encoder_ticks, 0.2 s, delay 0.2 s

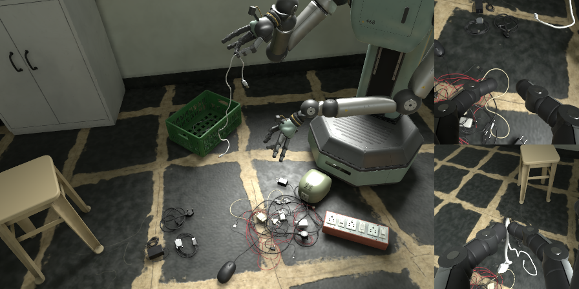R joints 37 28 -16 127 16 -103 108, 634 -310 847, 84 -26 -48, -30 -95 0, 0, tips 0 -9 146, 23 78 145, 0 8 149, -23 89 140. L joints 25 -4 -61 72 5 -43 117, 578 -218 407, 62 -45 -65, -59 -81 0, 20, tips 0 20 145, 23 -103 129, 0 -18 146, -23 -103 129. Torso joints 389. Camera 1421 383 1405, -48 -54 -69, -68 73 -9
2465,2363,1867,3494,2233,881,3278,0,0,-9,146,23,78,145,0,8,149,-23,89,140,2336,2003,1350,2864,2103,1560,3382,20,0,20,145,23,-103,129,0,-18,146,-23,-103,129,389

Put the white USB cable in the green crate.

2467,2362,1866,3493,2233,880,3278,0,0,3,141,23,78,145,0,-10,140,-23,89,139,2267,2129,1308,3096,2158,1474,3367,20,0,20,145,23,-102,129,0,-19,146,-23,-102,129,389
